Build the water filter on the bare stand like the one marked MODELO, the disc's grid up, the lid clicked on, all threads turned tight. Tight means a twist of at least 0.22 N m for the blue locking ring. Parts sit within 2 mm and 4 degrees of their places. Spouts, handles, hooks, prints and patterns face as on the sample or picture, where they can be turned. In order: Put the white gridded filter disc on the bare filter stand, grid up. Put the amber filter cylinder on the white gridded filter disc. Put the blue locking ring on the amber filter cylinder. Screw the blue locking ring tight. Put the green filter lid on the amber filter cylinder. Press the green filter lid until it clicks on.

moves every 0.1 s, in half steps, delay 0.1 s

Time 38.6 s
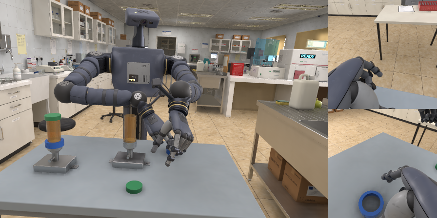C514 R510590469548586515531500405096t515491624i524601626m506604625r490540566l479539559e398546488 L501569395453585474452500588047t515496624i515411625m506457574r490460566l479461560e535541506

R509514504t500506500i500494499m500495500
R513520506503500499500t500503500i500502499e511506501
R515524507t500506501i500499500m500497500r500500499
R513522506500500500500t500502500i500499500m500498500r499500500
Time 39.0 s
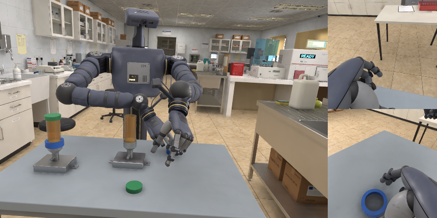C514 R512593470548586516531501405081t515499624i524594625m506597625r490540566l479539559e399548489 L501569395453585474452500588047t515496624i515411625m506457574r490460566l479461560e535541506

R511520505t500504500i500498500m500499500
R509516504t500499500i501500500m500499500
R505510503t500499500i500501500
R503506499i500501500
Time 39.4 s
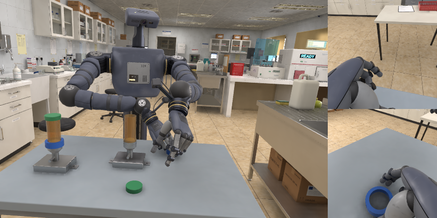C514 R514597470548586516531500405077t515502625i524592625m506594625r490540566l479539559e402550489 L501569395453585474452500588047t515496624i515411625m506457574r490460566l479461560e535541506

hold
Rr501500500
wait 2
Rt500506500i500493500m500493500
Rt500511500i500488500m500488500
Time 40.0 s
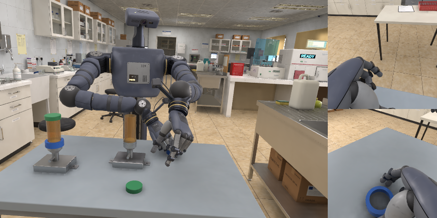C514 R514598470548586516531500405075t515502625i524591625m506592625r491540566l479539559e402551490 L501569395453585474452500588047t515496624i515411625m506457574r490460566l479461560e535541506

Rt500511500i500488500m500488500
Rt500510500i500488500m500488500
Rt500510500i500488500m500488500
Rt500504500i500499500m500499500
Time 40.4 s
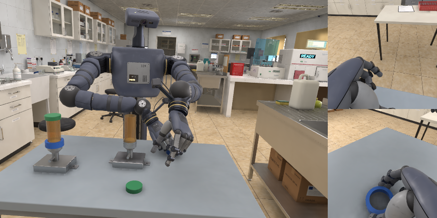C514 R514598470548586516531500405054t515511625i524579626m506580626r491540566l479539559e402551490 L501569395453585474452500588047t515496624i515411625m506457574r490460566l479461560e535541506

Rt502524496i499493498m500492497r499500498l500500498
Rt503542489i498485496m499484494r500500497
Rt504546485i498478495m499479493r500500497l501500497
Rm499478493r500500497
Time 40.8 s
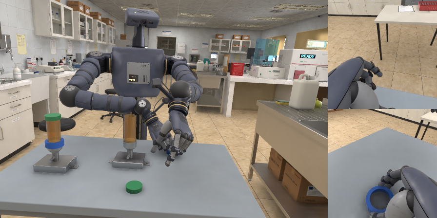C514 R514598470548586516531500405051t515514624i524579625m506580625r490540564l479539558e402551490 L501569395453585474452500588047t515496624i515411625m506457574r490460566l479461560e535541506

Rt504546484i497474494m500474492r500500497l501501498
Rr500500497l500500498
Rr500500497l500500498
hold
Rm499475492r500501497l500501498
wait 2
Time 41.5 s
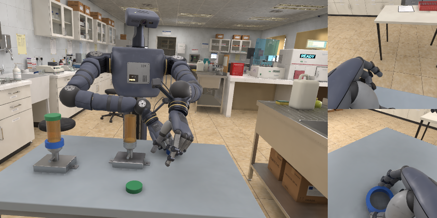C514 R514598470548586516531500405050t515514625i524578625m506579625r490540559l479540553e402551490 L501569395453585474452500588047t515496624i515411625m506457574r490460566l479461560e535541506

Rr499501499l500501498
hold
hold
R499498502r500501499
R499494502
